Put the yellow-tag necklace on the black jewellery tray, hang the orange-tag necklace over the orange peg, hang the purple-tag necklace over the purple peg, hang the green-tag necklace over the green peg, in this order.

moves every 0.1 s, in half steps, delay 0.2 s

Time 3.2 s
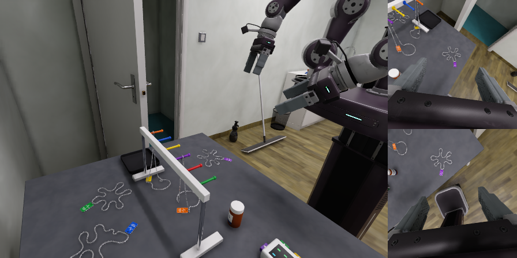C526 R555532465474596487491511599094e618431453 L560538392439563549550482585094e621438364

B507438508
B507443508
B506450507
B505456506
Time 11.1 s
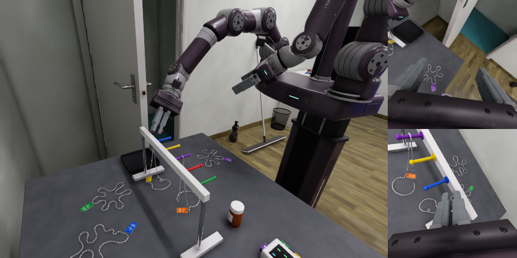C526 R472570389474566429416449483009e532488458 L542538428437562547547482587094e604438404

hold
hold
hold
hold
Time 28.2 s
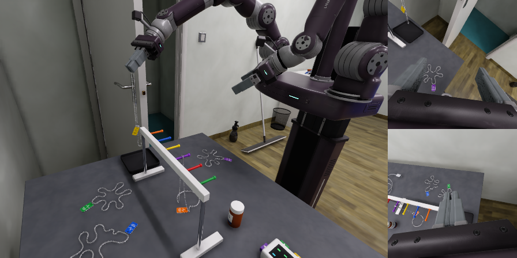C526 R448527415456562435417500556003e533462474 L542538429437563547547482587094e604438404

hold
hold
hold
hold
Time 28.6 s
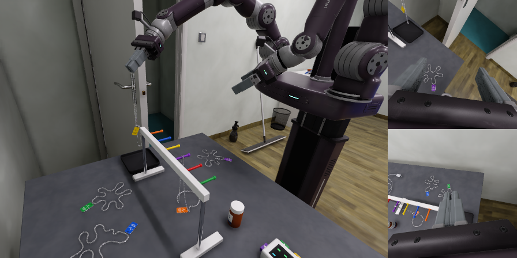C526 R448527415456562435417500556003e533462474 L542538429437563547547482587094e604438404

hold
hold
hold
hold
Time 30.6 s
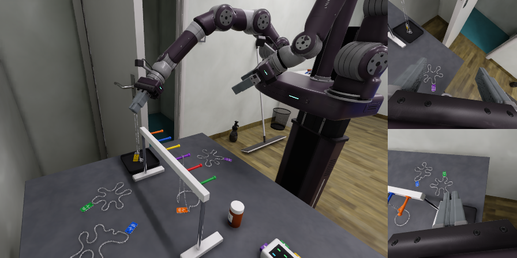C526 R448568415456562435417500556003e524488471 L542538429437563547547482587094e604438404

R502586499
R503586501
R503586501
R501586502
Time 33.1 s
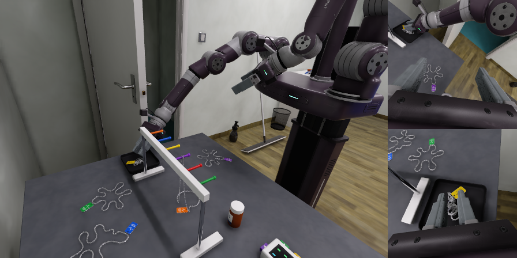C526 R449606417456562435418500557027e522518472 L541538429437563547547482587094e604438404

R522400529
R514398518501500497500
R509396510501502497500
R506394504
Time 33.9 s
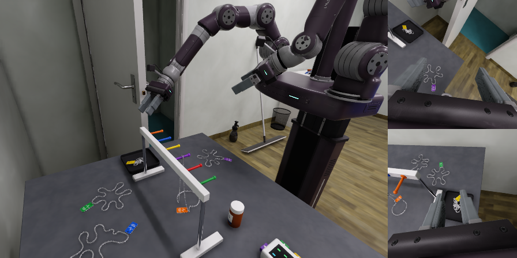C526 R455563426454563437419500559030e530477477 L542538429437563547547482587094e604438404

R502468499
R502486499
hold
hold
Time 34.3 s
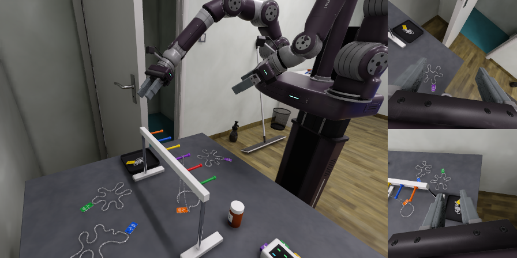C526 R455552426454563438419499559030e532471477 L542538429437563547547482587094e604438404

hold
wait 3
R504498501
hold
hold
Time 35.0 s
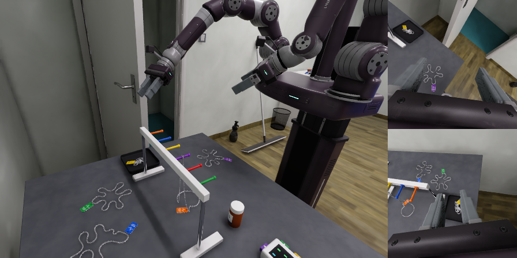C526 R455552426454563438419500559030e532471477 L542538429437563547547482587094e604438404

hold
L499498498500498500500
R502498499 L491500484503484495500
L474504458510462486500
L460508429519436479500
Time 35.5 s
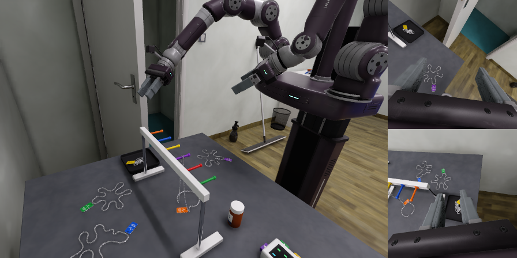C526 R455552426454563438419500559030e532471477 L540538427436563544542481589094e604438404

L453510402529410474500e495502497
Re500500500 L457512381540386468500e501506496
L470512375553368468500
L489512382566354470500
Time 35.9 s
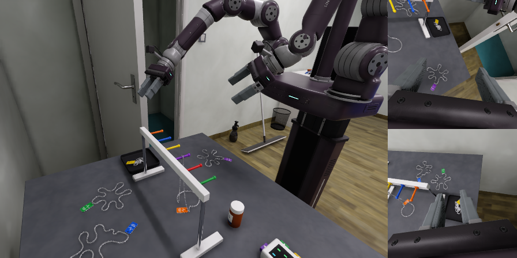C526 R455552426454563438419500559030e533471477 L531541407431570516478458588094e602439403

L507512403576350475500
L518512431584346479500
L519508462586352485500
L514502491586362487500
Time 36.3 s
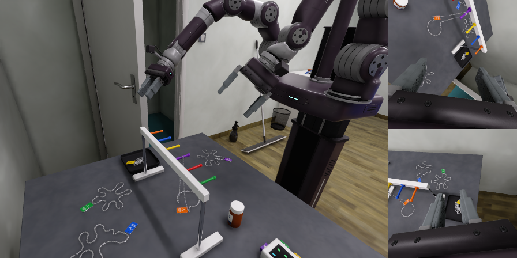C526 R455552426454563438419500559030e533471477 L530544387446584490417445487094e600439401

L507498510583380490500
L497492524571402492500
L490486528557426494500
L491488524541450495500
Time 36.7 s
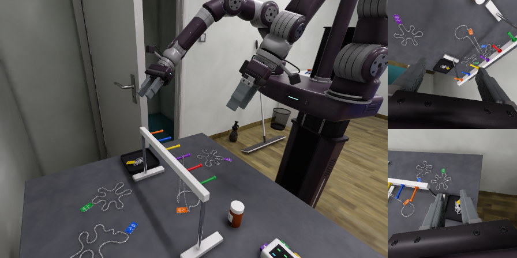C526 R455552426454563438419500559030e533471477 L531544389459591502469488406094e599440399

L495492516522474497500
L500496506508492499500
hold
hold
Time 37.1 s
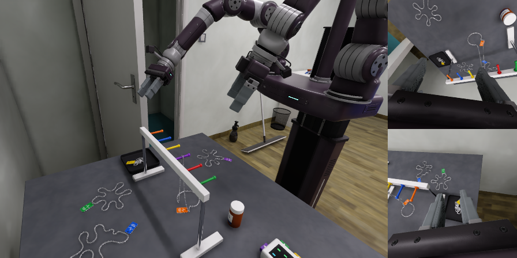C526 R455552426454563438419500559030e533471477 L529542392460591510493508401094e598440399

hold
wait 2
L504498501
hold
hold
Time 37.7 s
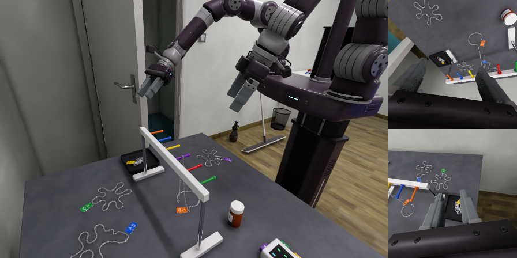C526 R455552426454563438419500559030e533471477 L530542392460591510492508401094e598440399

L503498501
L502500499504494499500
L498504492516474497500
L492510482534440495500
L484516469554406493500
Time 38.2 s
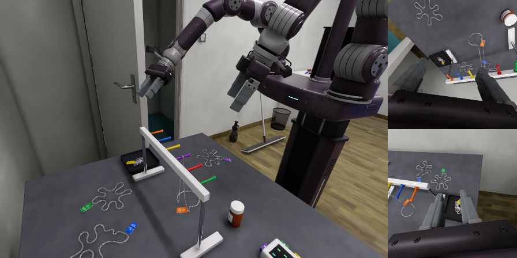C526 R455552426454563438419500559030e533471477 L530542392460591511497511401094e597440398

L476520457571382492500
L467516443584366492500
L462512428593356495500
L463506417593364501500
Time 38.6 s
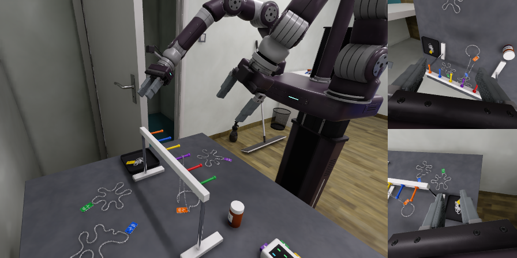C526 R455552426454563438419500559030e533471477 L525546384454587520564548440094e591445389

L470500413586378506500
L478496419572402508500
L486496437551430509500
L495496464527462506500
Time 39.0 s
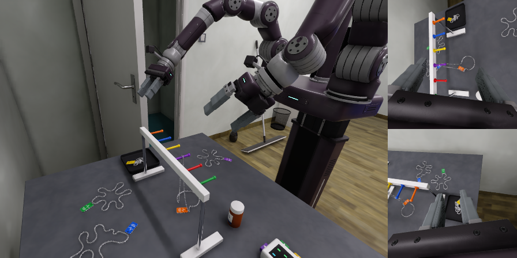C526 R455552425454563438419500559030e533471477 L517548366433572520569550552094e588451377

L498496488509486503500
hold
hold
hold
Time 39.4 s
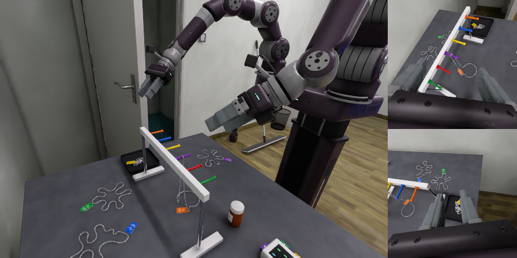C526 R455552425454564438419500559030e533471477 L515548359426566515551539576094e588453375

R510496493500498500500 L501500502e491496492
R524496482500496500500 L499502503498500501493e487500492
R540496466500490500500 L495506504e490504495
R555498451499486498500 L493510504500500500491e491512497
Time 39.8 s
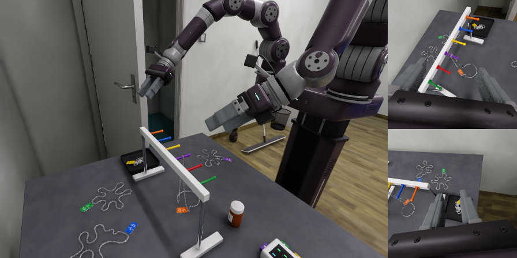C526 R457552424455563437419500558030e533469476 L515548359426566515551540576094e587452374

R567494441499484498500 L487510504e486514496
R572496437502482499500 L483514506500500500488e482518497
R575496434502480499500 L479518507
R575496434499480498500 L477520505499500503491
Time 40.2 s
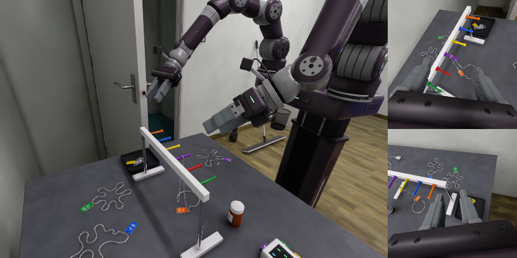C526 R469552413462564433413500550030e538467471 L512550360426566515552540576066e584455374

R573496434499480498500 L479520507
R574496436500480500500 L482516508500500500495
R571494439500480500500 L485512507
R564494446499482498500 L489508506
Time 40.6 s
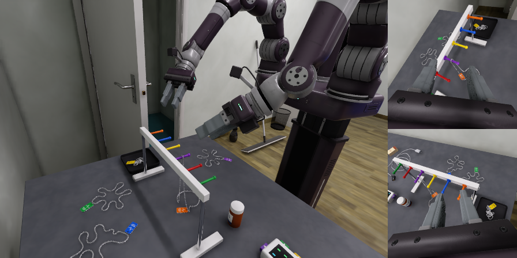C526 R484551398472565429407500537030e544466465 L507555361426566515552541575052e579460373

R547498462499488498500 L495506504
R529498478500492500500 L497502503
R514498491 L499500503
R504498501 L501498502498500501500
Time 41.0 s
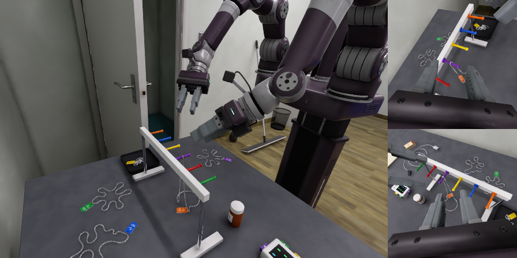C526 R496551387480565427404500526030e547465460 L505557362426566515552540576052e578461373

hold
hold
hold
hold
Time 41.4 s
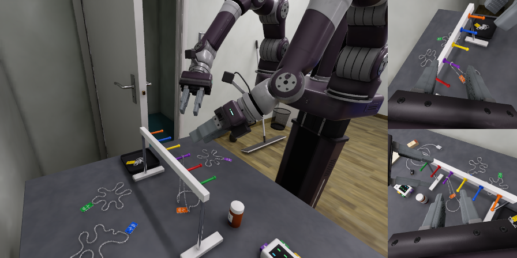C526 R497551386481565426403500525030e547465460 L504557362426566515552541575052e578461373

hold
R501498504
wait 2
R501498502
hold
L497502505500500500478
L490508509
L480520515500500500462
L467532521
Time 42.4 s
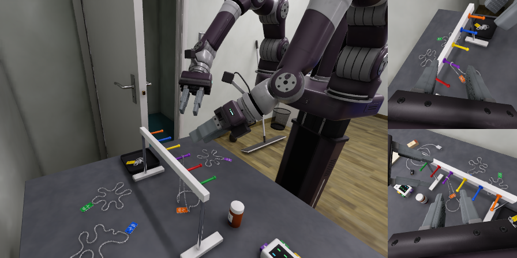C526 R497551386481565426403500525030e547465460 L504558362426566515552541575035e577462374

L461536521
L463534514503500501500
L468524504
L477512495
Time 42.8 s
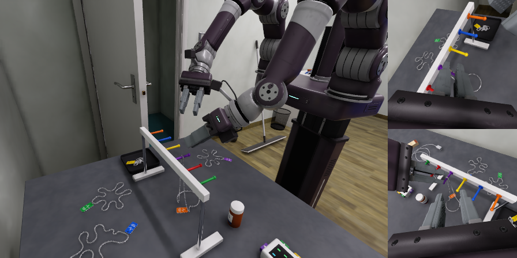C526 R497551386481565426403500525030e547465460 L496565366426566515552540575012e570470374

L487504494
hold
hold
L501498502
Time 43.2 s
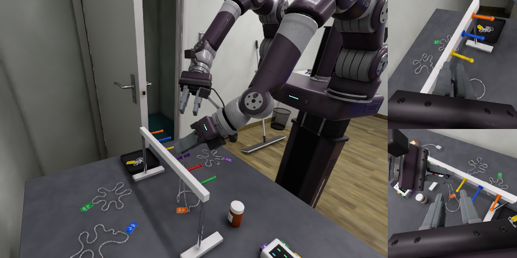C526 R497551386481565426403500525030e547465460 L491568365426565516552540576012e567473374

hold
hold
L502500499
L504500499
L504502499
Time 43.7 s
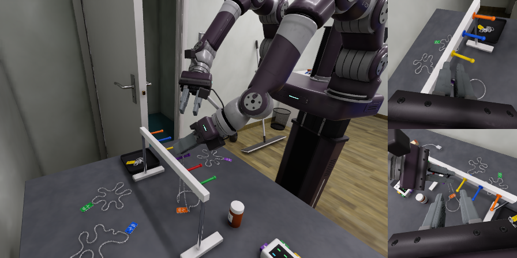C526 R497551386481565426403500525030e547465460 L491568365426565516552540576012e567474373

L506502498
L505502496
L505502496
L501498502
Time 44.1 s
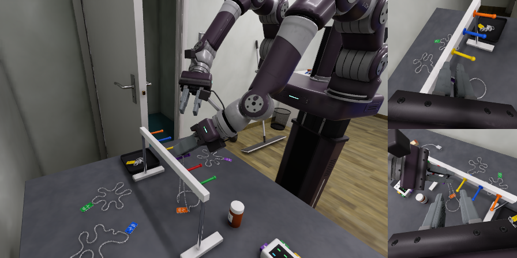C526 R497551386481565426403500525030e547465460 L492569364426565516552540576012e567474373

hold
hold
L503498501
hold
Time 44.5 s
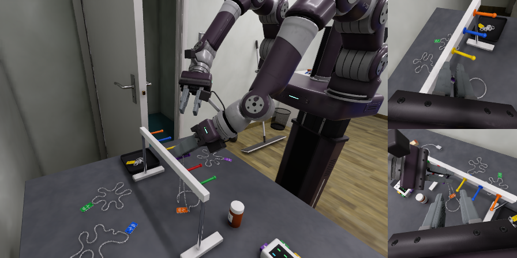C526 R497551386481565426403500525030e547465460 L492570364426565516552540576012e567474373

hold
L503498501500500500494
hold
hold
L503498501498500501497
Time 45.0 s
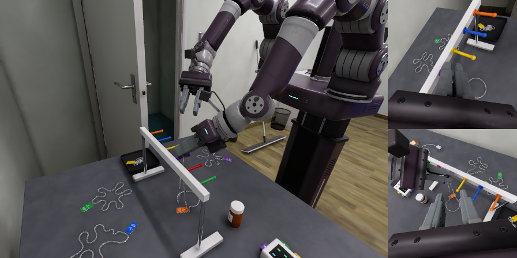C526 R497551386481565426403500525030e547465460 L492570364426565516552540576003e567474373

hold
L503498501499500498505
hold
L503492501
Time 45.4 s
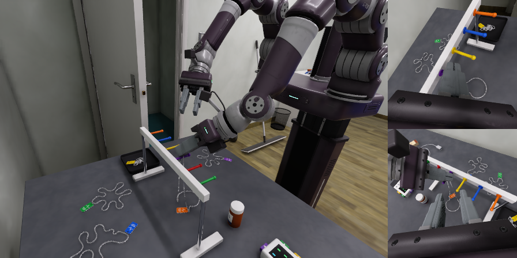C526 R497551386481565426403500525030e547465460 L492570364426565516552540576001e567474373

L505482503500500500497
L503472503
L501468504498500501505
L501476502
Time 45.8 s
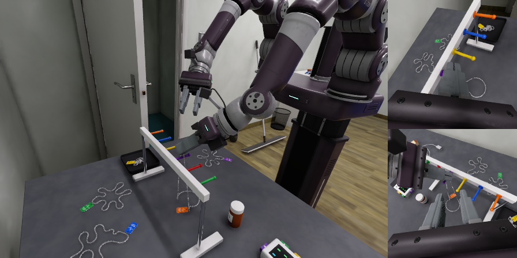C526 R497551386481565426403500525030e547465460 L492566364426566516552540576001e569472373

L501488502
hold
hold
hold
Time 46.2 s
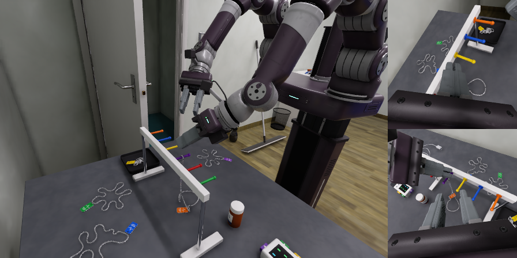C526 R497551386481565426403500525030e547465460 L492563364426566515552540575003e569469374

hold
hold
hold
hold
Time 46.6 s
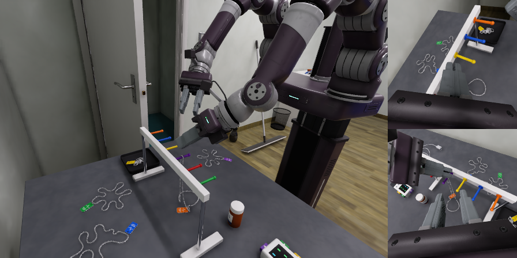C526 R497551386481565426403500525030e547465460 L492563364426566515552540575003e569469374

L501498504
hold
hold
hold
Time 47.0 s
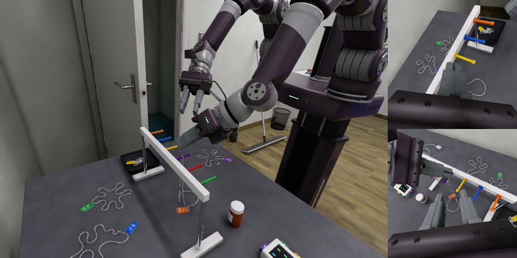C526 R497551386481565426403500525030e547465460 L492564364426566515552540575003e569469374

hold
hold
hold
hold
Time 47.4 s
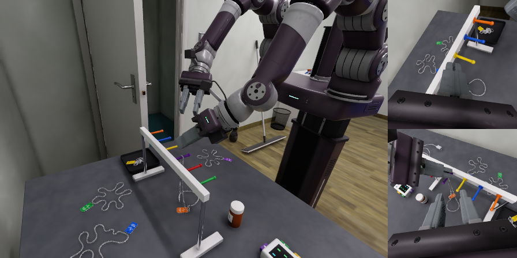C526 R497551386481565426403500525030e547465460 L492563364426566515552540575003e569469374

hold
hold
hold
hold
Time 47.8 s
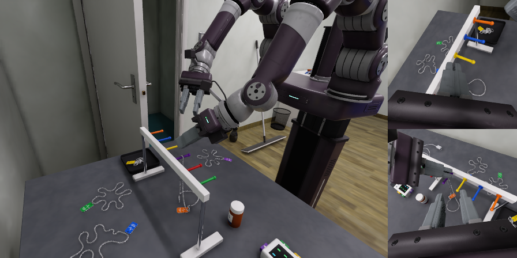C526 R497551386481565426403500525030e547465460 L492563364426566515552540575003e569469374

hold
L503500501502498499509
L501504502
L501512504
L501516504
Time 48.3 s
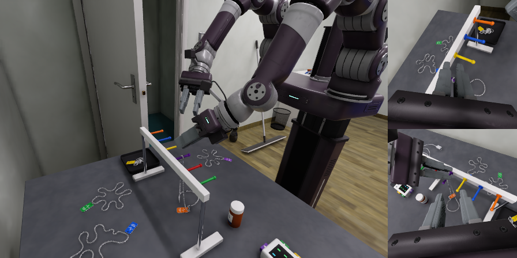C526 R497551386481565426403500525030e547465460 L492564364426566515551540576012e569470374

L499516503
L499516503
L501510504
hold
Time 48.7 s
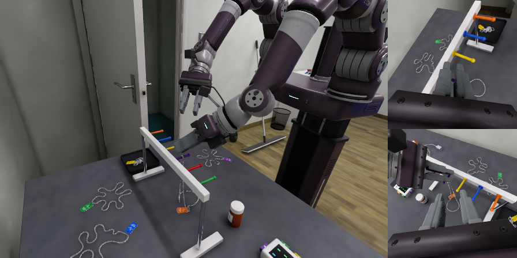C526 R497551386481565426403500525030e547465460 L492568364426566516551539576012e568473374

hold
hold
L503498501
L502500499
L503502497
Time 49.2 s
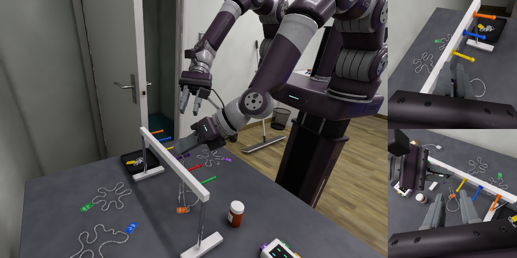C526 R497551386481565426403500525030e547465460 L492569364426566515551540576012e568473374

L505502496
L506502498
L506502498
L503498501
